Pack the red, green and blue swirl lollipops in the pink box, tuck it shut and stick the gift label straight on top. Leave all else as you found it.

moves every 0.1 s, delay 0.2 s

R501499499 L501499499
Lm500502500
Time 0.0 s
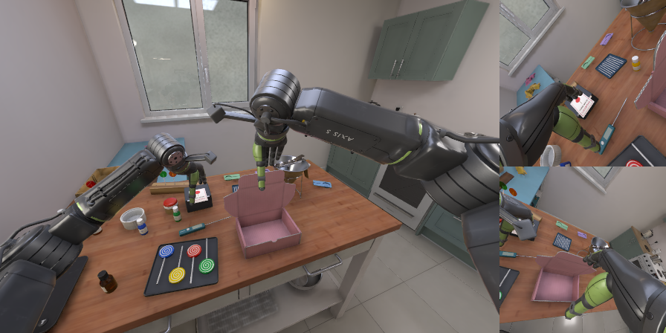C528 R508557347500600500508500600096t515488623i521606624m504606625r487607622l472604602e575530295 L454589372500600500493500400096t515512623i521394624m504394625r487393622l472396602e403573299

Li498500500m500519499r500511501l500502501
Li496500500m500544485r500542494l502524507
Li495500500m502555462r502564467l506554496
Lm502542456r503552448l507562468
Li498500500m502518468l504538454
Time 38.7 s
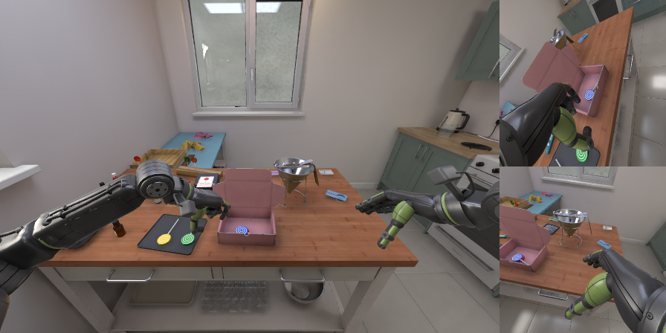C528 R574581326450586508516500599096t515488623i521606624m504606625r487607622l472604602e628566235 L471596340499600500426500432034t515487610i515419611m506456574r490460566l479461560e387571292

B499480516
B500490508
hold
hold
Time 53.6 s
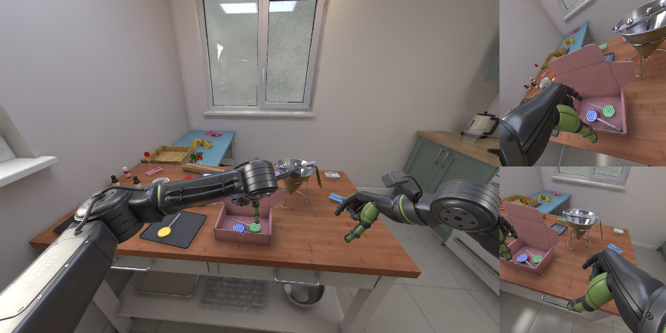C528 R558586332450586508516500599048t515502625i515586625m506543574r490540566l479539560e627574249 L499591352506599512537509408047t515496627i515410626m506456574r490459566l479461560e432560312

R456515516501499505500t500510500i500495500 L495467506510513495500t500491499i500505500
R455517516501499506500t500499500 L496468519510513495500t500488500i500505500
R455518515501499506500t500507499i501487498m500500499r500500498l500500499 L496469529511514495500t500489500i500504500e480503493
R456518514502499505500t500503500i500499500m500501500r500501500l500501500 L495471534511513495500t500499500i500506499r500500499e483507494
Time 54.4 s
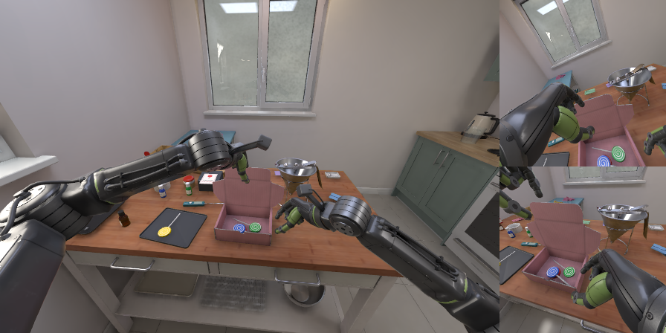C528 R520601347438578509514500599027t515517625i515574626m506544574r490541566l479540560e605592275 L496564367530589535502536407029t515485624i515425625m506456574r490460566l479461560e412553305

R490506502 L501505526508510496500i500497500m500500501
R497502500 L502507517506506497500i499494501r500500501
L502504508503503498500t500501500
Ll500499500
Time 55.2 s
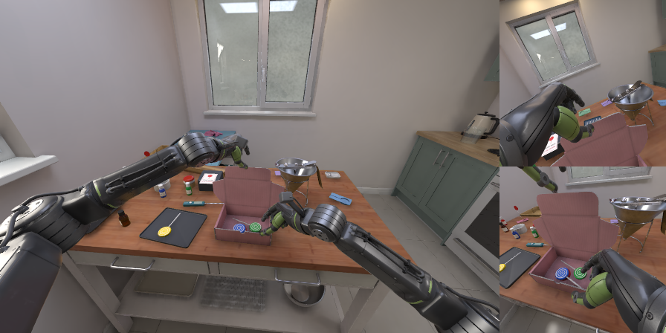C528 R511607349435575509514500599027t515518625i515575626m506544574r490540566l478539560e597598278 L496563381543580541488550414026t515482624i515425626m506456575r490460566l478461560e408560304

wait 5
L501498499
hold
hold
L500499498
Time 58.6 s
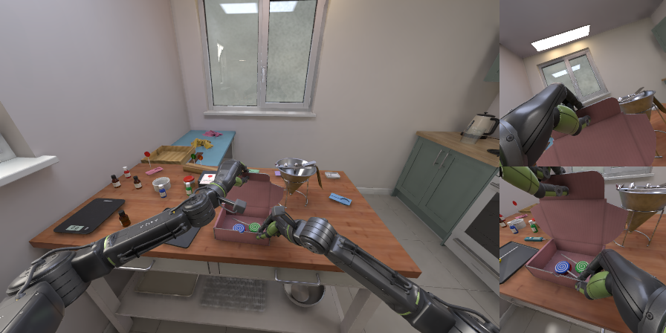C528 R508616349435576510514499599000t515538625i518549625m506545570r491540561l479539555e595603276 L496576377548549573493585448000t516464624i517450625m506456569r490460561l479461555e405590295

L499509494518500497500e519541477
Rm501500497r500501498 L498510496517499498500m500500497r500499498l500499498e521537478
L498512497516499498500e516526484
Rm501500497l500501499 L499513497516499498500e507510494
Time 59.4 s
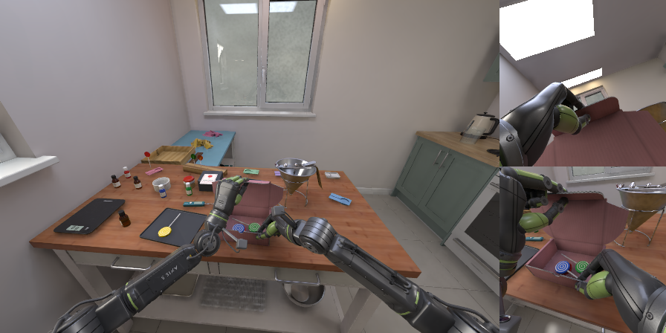C528 R508617349435576509513499599000t515538625i517549625m506546566r490541557l479541552e594604277 L496581374549503587500600496000t516461623i517449625m506456563r490459557l478459552e415613283

L500514500498501501500
L500513501494500502500
L500510501495500502500
hold
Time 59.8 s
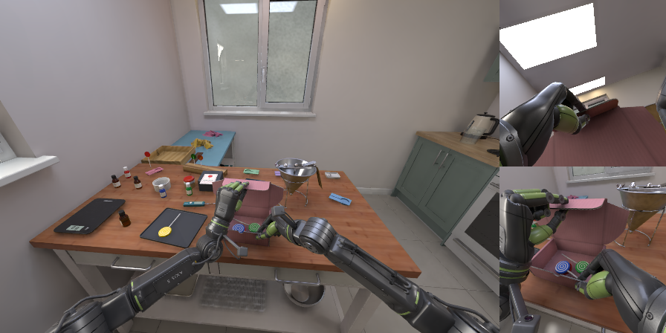C528 R508617349435576509513499599000t515538625i517549625m506546565r490542556l478542551e594604276 L496585373550495587502600505000t515460623i517448625m506455563r490458556l478459551e415613284

L499506501498500501500
hold
Rt501520492i503482492 Lt502487495i503517493
Rt500508498i501493498 L499503501499500501500t501495498i501507497
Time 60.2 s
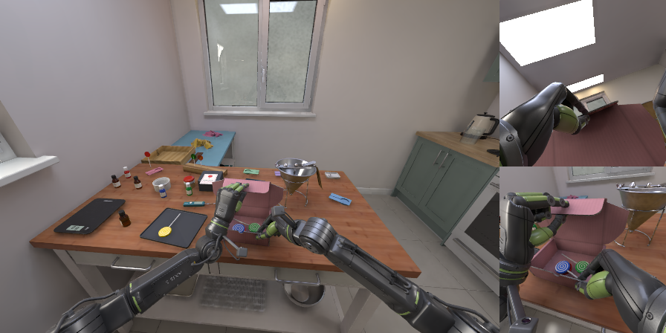C528 R508617349435576509513499599000t516538625i517549625m506546564r490543556l478542550e594604277 L496586373550498587501600501000t515461623i517448625m506455563r490457556l478459551e415613284

R500501499t500499500i500501500m500500499 L499500501500500501500t500501500i500499500
R500500499t500497500i499503500m501500500 L500496501499500501500t500503500i499497500
R500499499t500496499i499505500m500500501 L499494499496500501500t500505500i500496500
R500497498t500486499i498518499m500500502r500499504l500499501 L498492493495500501500t500516501i499485499m500499503r500502503l501502502
R500494498t499482499i498523498m500497506r500498505l501498505 L498492487494499501500t500513501i499484498m500500505r500502506l501502505
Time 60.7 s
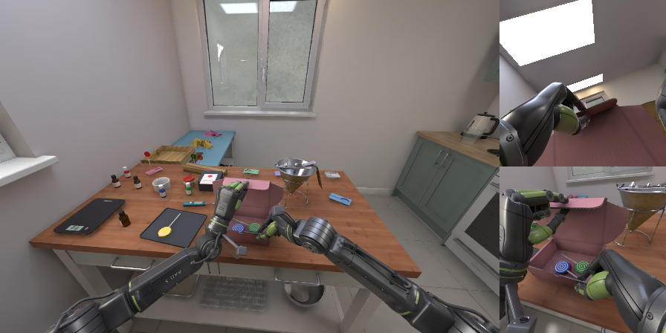C528 R508616349435576509514500599000t516535625i517550625m506546564r490543556l478542550e594603276 L496585373550499587500600500000t515462623i516443626m506455563r490457556l478459551e414613283

R500490499t499490500i498522498m500499506r500498510l500498504e502493504 L496489481491499501500i498484498m500503506r500501505l501502505
R500487499t499498500i499510500m500497506l501498506 L494485475489500501500i499492499m500502506r500500503
R502481499t500503500i500501501m500499504 L488488478487502499500t500502500i500501500m500500506r500500502l500500502
R505474501500501501500m500500502l501500504 L481493486485503497500i500504501m500499505r500500502l500500502
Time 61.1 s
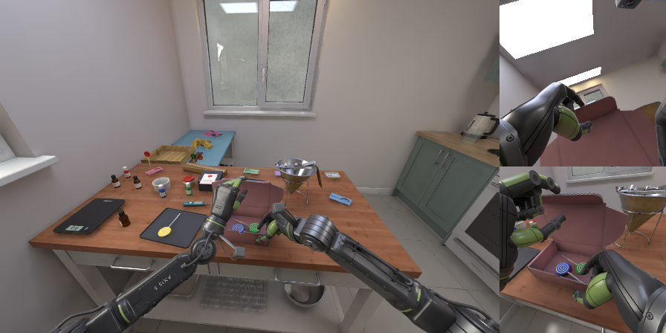C528 R508614349435576509514500599023t515520624i515573624m506544570r490540563l478540555e595602277 L494581367549511586499599488020t515476624i515425624m506457568r490459561l479461556e413616278

R514474505501503502500m500501502l500500502 L476499494483502495500i500504501r500500502
R524476509501504504500 L474502498482502494500r500500502l500500502
R531478511501505506500l500500501 L474502500481503494500r500500502
R533479513502506506500 L474501500482503494500i500501500r500500502
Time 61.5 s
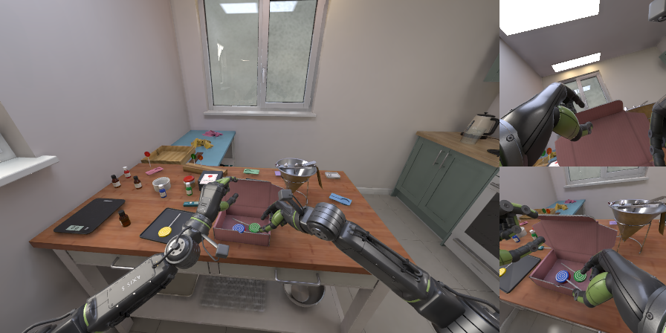C528 R512604351434574512517499599020t515523624i515572625m506543573r490540566l479539559e597598279 L486580362553528580503594465020t515477624i515428625m506456574r490459563l479461558e403613274

R532481516502507506500 L474501500482503494500
R529482520502507506500 L474502500482503494500e471464495
R525483526502506507500 L475502502482503494500
R521485530502506506500 L477502505482503494500
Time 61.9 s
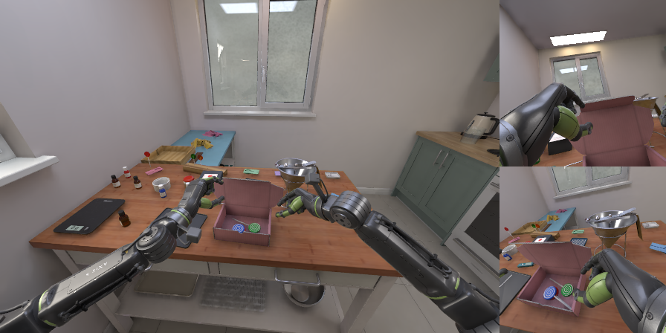C528 R526595358429567520526499597020t515523624i515572625m506543574r490540566l479539560e603595275 L474582362560543568509580441020t515477624i515429625m506456574r490459566l478461559e389600272

R517487531502506506500e495494509 L480502509482503494500
R514489530502506505500e494494510 L483502512482502495500
R510492521501504504500 L486502514482502495500
R505495510501502502500 L488502517482503494500
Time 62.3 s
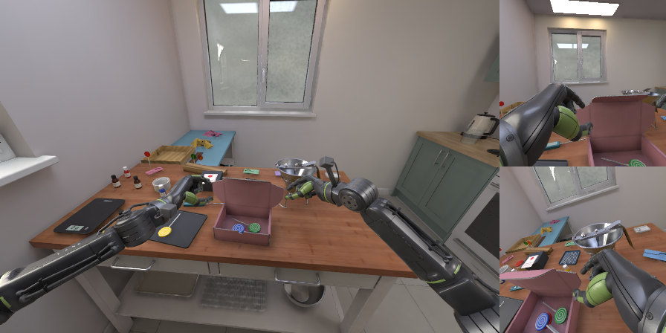C528 R535589371425560528534499594020t515523624i515572625m506543574r490540566l479539560e603593277 L465584365567554552513560421020t515477624i515429625m506456574r490459566l478461559e379585271

R502497503 L491502520482503494500
L494501523483503494500e507467520
L496501523484502494500
L496500523485501495500
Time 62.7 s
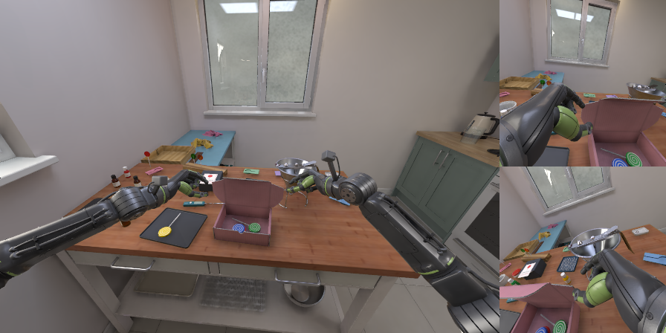C528 R537587376424557531537499593020t515523624i515572625m506543574r490540566l479539560e602592279 L460585373573559533513535407020t515477624i515429625m506456574r490459566l478461559e378571275

L497500522485502496500e516496521
L498501522485502495500e519507522
L499502518487502495500
L500500511492502497500
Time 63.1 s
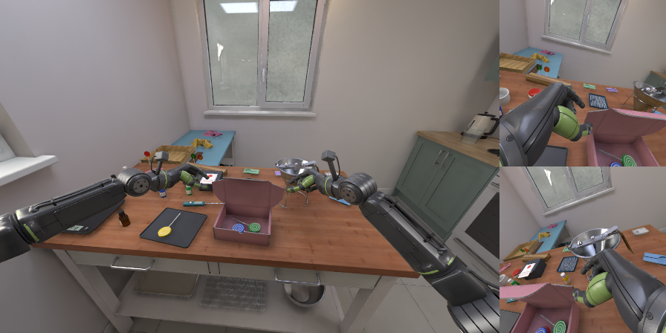C528 R537587376424557531537499593020t515523624i515572625m506543574r490540566l479539560e602592279 L458586383579559517513512402020t515477624i515429625m506456574r490459566l478461559e383563284

L500499504496501499500
hold
hold
hold
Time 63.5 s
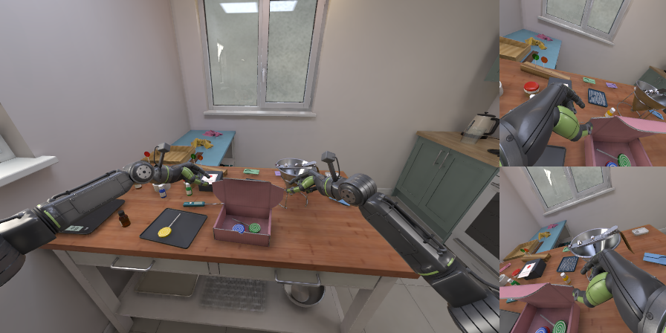C528 R537588376424557531537499593020t515523624i515572625m506543574r490540566l479539560e602592278 L458587387581558509511500401020t515477624i515429625m506456574r490459566l478461559e389565289

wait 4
R501499499
hold
hold
hold
R492503497501502500500t500504500i500497500 L507503498501501499500t500496500i500505500
R483507495 L514507497502502499500
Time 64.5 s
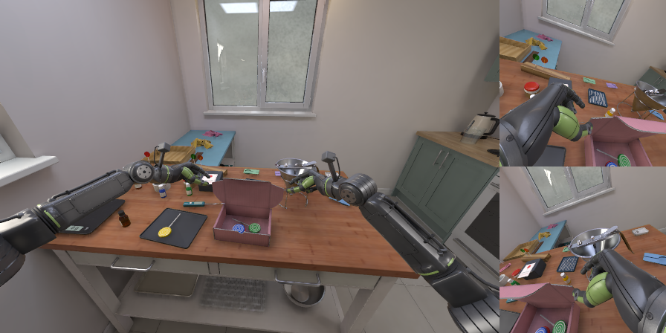C528 R537588376424557531537499593020t515523624i515572625m506543574r490540566l479539560e602592278 L458587387581558509511500401020t515477624i515429625m506456574r490459566l478461559e389565289

R479509497501501500500t500504500i500497500 L518509496501502500500i500505500
R481508501t500504500i500497500 L518508496t500497500i500505500
R485506502i500497500 L515507497t500497500i500505500
R491504501t500504500i500496500 L511504498t500497500i500505500
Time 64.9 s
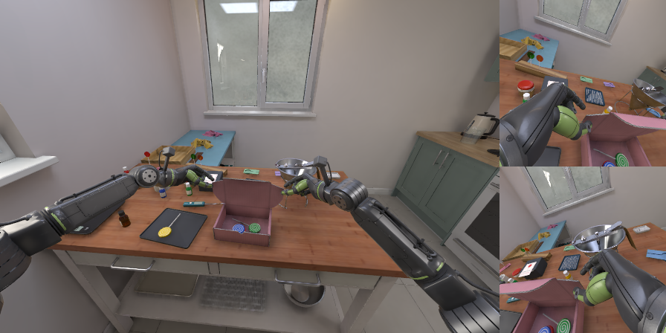C528 R531590375425557533539498592015t515526624i515570625m506543574r490540566l479539560e599595279 L463590386582557508509502400014t515474624i515433625m506456574r490459566l478461559e390567290

R496502500t500504500 L506501498t500497500i500505500
Ri500496500 Lt500497500i501505500
Rt500503500i500496500 Lt500497500i501506500
R500499498500501500500t500503500i500496500 L500499499500499500500t500496500i501506500
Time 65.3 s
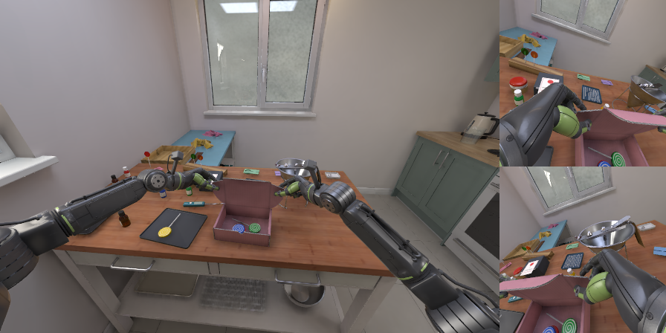C528 R526593376425557533539498592009t515531624i515566625m506543574r490540566l479539560e595596281 L468592386582557508509502400008t515471624i515439626m506456574r490459566l478461559e392568291

R500499496500507500500t500504500i500496500 L500499497500493500500t500496500i500505500
R499499494500513500500t500504500i500496500 L500499494500487500500t500496500i500506499
R498499493500515500500t499504500i500496500 L501498491500485500500t500496500
R497499493500516501500t500504500i501496500 L502499491500485500500t500496500i500501500
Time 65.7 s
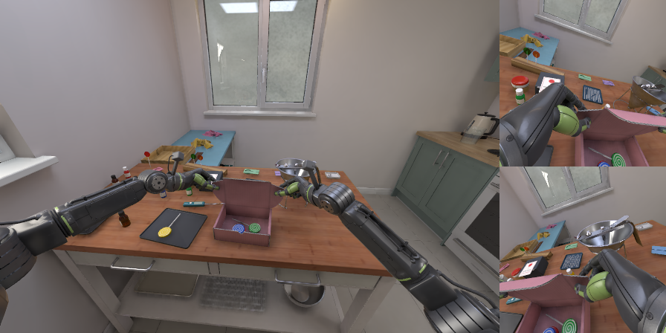C528 R526593376426557536543498590003t515535624i516562625m506543574r490540566l479539560e594598280 L468593385581557512513502401001t515467624i516445626m506456574r490459566l478461559e391566291

R497500494500517501500t500504500i501496500 L502499493500483500500t500499500
R497499494500518500500t500504500i500499500e482507507 L503499494500482499500t501493498i502509497m500500499r500500499
R496499494500518500500t500504500i500501500 L503499494500481499500t502484494i504520491m500500497r500500497l501499498
R496499494500518500500t501507497i501491497m500500499r500500499l500500499 L504499493500481500500t503476490i505526487
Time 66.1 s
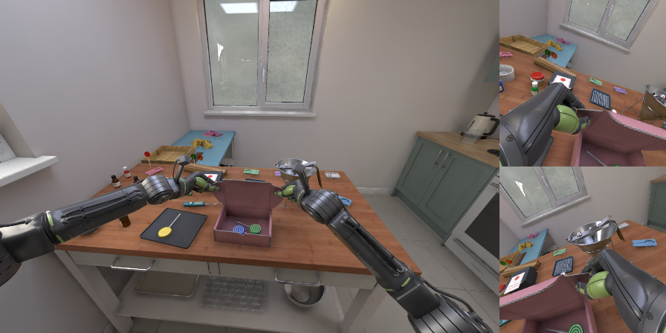C528 R525593374437557553564499577000t515539624i516558626m506543574r490540566l479539560e588602281 L468593383576557530536502407000t515464624i516446626m506456574r490459566l478461559e389566289

R495500494500518500500t502515493i503481492m500500497r500500497l500500497 L504499493500481500500i504523488m500500497r500500497l501499497
R494500494501518500500t504522489i505473488l501500497 L505499494500482500500t504476490m500500497r500500497
R494499495500518500500i505477489m500500497r500500497 L506499494501482500500m500500497l500500498
R493499495500518500500m500500497r500500497l501501498 L507499493500481500500m500500497r500500497l500500498
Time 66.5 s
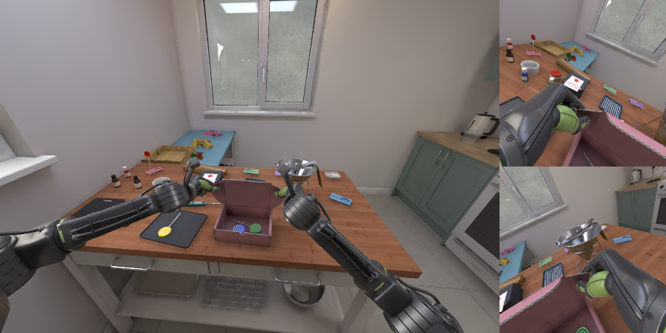C528 R525593372454556568582499557000t514542624i516556625m506543573r490540565l479539559e578604285 L468592381565557550560501420000t514462624i517450625m506456571r490459563l479460557e392571291

R492499496500518500500m500500497l500500498e471495510 L508499493500482500500e523503517
R492500496500517500500m500500497r500500497l500500498e472493510 L509499494500483500500i504523488m500500497r500499497l500499498
R492499496500514500500m500500497r500500497l500500498 L509499494500486500500
R491499497500509500500 L509499494500491500500m500500497r500499498l500499498
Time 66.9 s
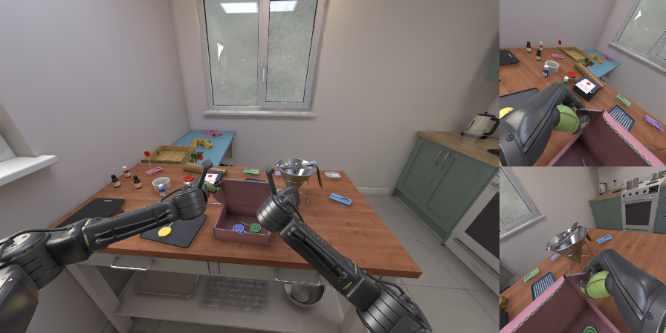C528 R523593371474556579595499532000t514543623i516555625m506544569r490540562l479540555e566604289 L469592379549556567580501440000t515461624i517450625m506456568r490459559l479460554e399574297

R492499497500504500500m500500497r500501497l500501498 L508499495500495500500
L507499497t504479491m500499498r499499498l500499498
hold
Rt504519492i505477489m500501498r499501499l500501499
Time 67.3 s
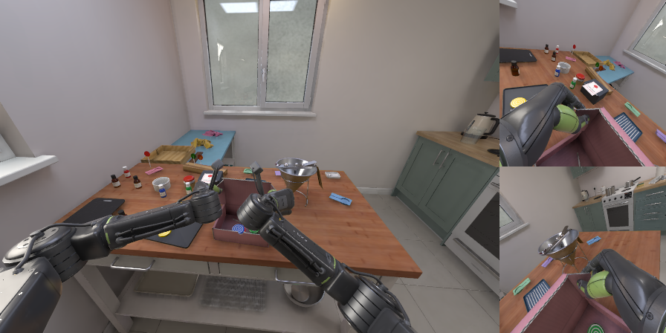C528 R521592370486555582599499517000t514544623i516555625m506544566r491540559l479540553e558603290 L470592378538555574589501454000t515460623i517449625m507456564r490458557l478459552e406575300

hold
R496500500t502511496i502487495m500500499 L506500498499503501500t502488496i502514495
R493500500499496500500t500501500i500499500m500499501r501499500l500499501 L509500497499504501500t500499500i500501500
R491499500499494500500t500499500i500501500 L511499497499505500500t500503500i500499499
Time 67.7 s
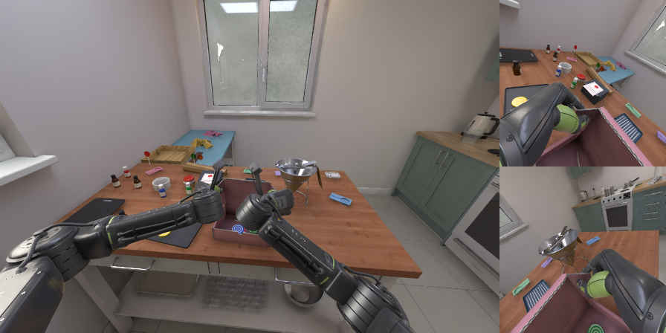C528 R521593369487555582599499516000t515544623i516556625m506545564r490542557l478541552e558603291 L470592378538555574589501454000t515460623i517449625m506455563r490458556l478458551e407575301

R491499500500494500500t500498500 L512499497499506500500t500504500i500499499
R491500501500494499500 L511500498500506500500i500500499
R491500502500494499500 L511501499500506500500i500500499
R491500502499494500500i501491498 L512501499499506501500i500500499
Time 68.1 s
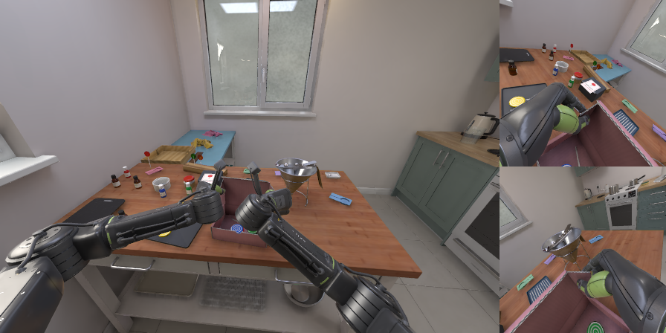C528 R518592370483555581598499521000t514544623i515563626m506544564r491541557l478540552e558603291 L473592377542556572586501450000t515463624i516445626m506455563r490458556l478458551e406575301

R491501502499495500500i501488497 L511501499499505501500i501502497
R493501502500496500500i502486497 L510501498499504500500
Ri502486496 Lt498498499i501505495
Ri502487496 Lt498498499i501507496
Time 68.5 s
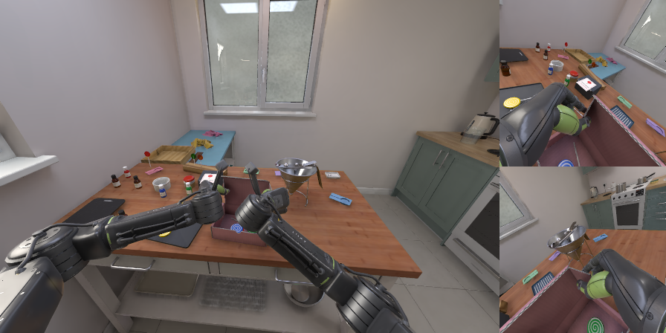C528 R515592370478556580596499527000t514543623i515565627m506544564r491541557l478540553e558603291 L476592377545555570583501445003t516465624i515439628m506455563r490458556l478458551e406575301

Ri502487496 Lt500498499i502509497m500501511r500502510l501503508
Ri502487496 Lt501496499i502513497m500501509r500502509l501503507
R496499500499499500500 L505500499500503500500m500501506r500501506
R494499500499500500500t500502499i502486495 L507500499500504500500l500499500
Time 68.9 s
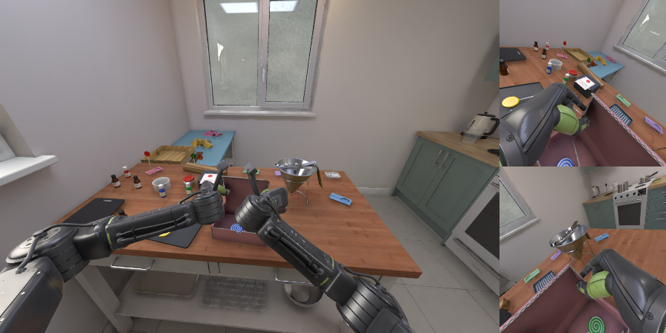C528 R515593371478555580596499528000t515542623i515560626m506544564r491541557l478540553e558603290 L476592377546556569583501444003t515464623i515436625m507456565r490458558l478459552e406575301

R493500500500501500500 L508500498499504500500t500498500i502514497m500500499r500500498l500499499
Rt500503499i503485495 Lm500500499
Ri503484494
Ri503483494 Li503516496
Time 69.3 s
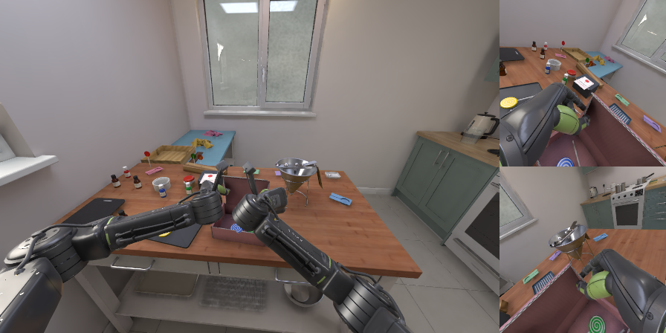C528 R514593371480556581597499525000t515541623i515560626m506544564r491541557l478540553e556603291 L477592377547555568582501442001t516462623i515435626m507457571r490460563l478460557e406575300

Rt499504499 Lm500500499
R496501497501498500500t500499500i501492498m500500510r499500509l501499507 L506502496501503500500i502514496l501500499
R496503491503498500500t500504499i501491497m500500508r499500507l501499505 L504505490503503500500r500499499
R496506487505498499500t501508497i502487496m500500502r499501502l500500501 L502508485505503499500e491505493
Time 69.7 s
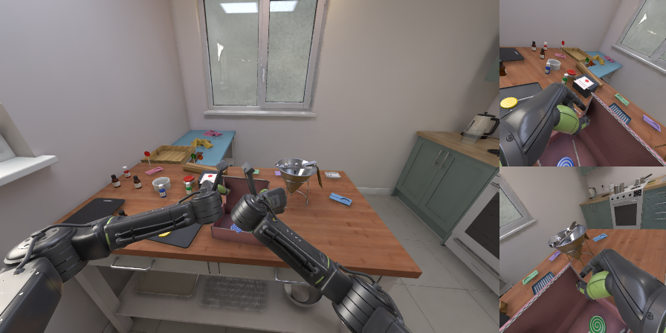C528 R514593371481556581597499524000t515541623i516560626m506544564r491541557l478540553e556603291 L477592377547556568582501442002t516463624i515435627m507457570r490460562l478460557e406575300

R495509486507498498500r500500497l501500497 L502510484506503498500m500500499
R495511486507498499500t501507498r500500497l501501498 L503512484506502499500i502513497r500500499l500500499
R495513486506498499500t501505499m500500497r500500497l501501498e507510492 L503514485506502499500e496521490
R495515487506498498500m500500497l500500498 L503515486506502499500m500500499e497527488
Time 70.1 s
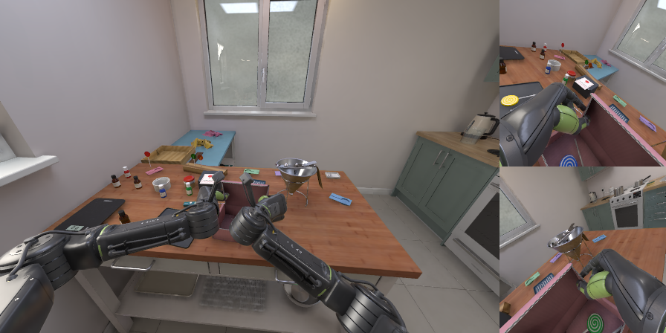C528 R514595366481549585597495524000t515543622i515561626m507544569r490541562l479540556e558607288 L476594372549549572581505441001t516463624i515436626m507457570r490459562l479460556e403578298

R495517488506498498500m500500497r500501497l500500498 L502516487506502499500e497528486
R497518489505498499500m500500497l500500498 L502517488506500498500t500496499r500499499e501528487
R498518491505496498500t501505498r500501498 L501517490506495497500t500495498i502513496m500499499l500500499e507529489
R500518492504494497500m500501498l500501499 L500517492504491496500t500493498i502513496m500499498r500499498l500499498e514532490
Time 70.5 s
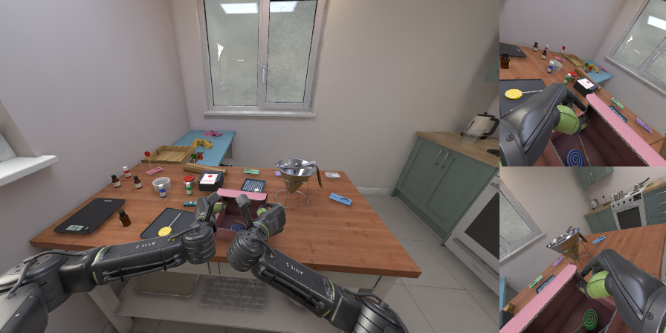C528 R513599361482539590597490523000t515543623i516561626m507544566r490541559l479540553e561611285 L475599367550540577581510442001t515464624i515437626m507457568r490459561l479460555e401588293

R504518494503493497500i502488496r500501499l500501499 L498516493503488496500t501492497i502513496m500500497r500499498e519532491
R504514495501493498500m500501499 L498513495502489497500t501492497i502513496m500500497r500499497l500499498e518525493
Rt501507498r499501499l500501499 L500507497500494498500m500500497l500499498
R500504499 Li502510497r500499498
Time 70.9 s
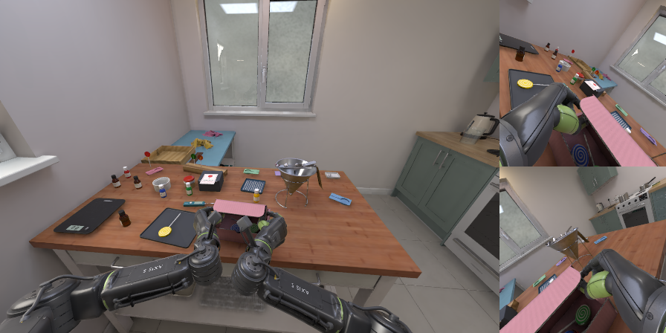C528 R513605357478533592595485528000t515542623i516558625m507544563r490542557l478541552e567615280 L473605364541531586588509454000t515461623i516442625m507456566r490458559l478459553e405601288

Lt502494498m500499498
R500503500499499499500
Li501509497
R500503500499497499500t501504498i501495498 L503500500499499500500t503490497i502513495
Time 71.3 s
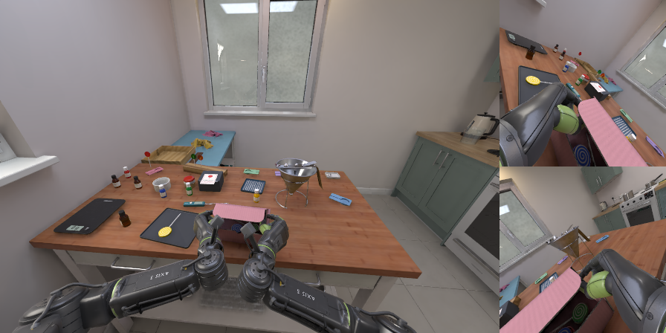C528 R513606356476532591594484531000t515542623i516558625m507545563r490543556l478542551e569615279 L472607363537529588591507459000t515460622i517444625m507456563r490457556l478458551e408604287

R500503500499493499500t500501500i500499500 L503500500499495499500t503489496i502514494e513512499
R501503499499491500500t500498500i500502500 L502501500499492499500t503488496i502515494e519518497
R501502499499490500500t499496500i499503500 L502501499499493499500
R501501497499491499500t499488500i499508499m500500502r500499502l500499501 L502501499499495499500e513509498
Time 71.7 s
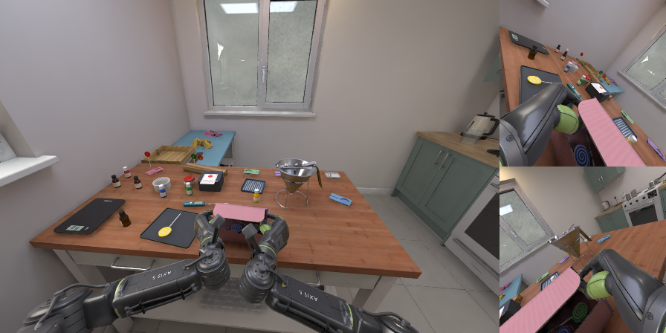C528 R514606356472532591593484534000t516541623i517559625m507545563r490543556l478542551e571615278 L472606363534529589593506463000t515460622i517444625m507455563r490457556l478458551e410606287

R500500492t499486501i499509500m500498504r500499504l500498504
R498497487t500490501i499508500m500499507l501497504
R497495481i499505500m500499507r500499506l501499505 Ll500500499
R500494479498499500500i500499500m499500506e504502497
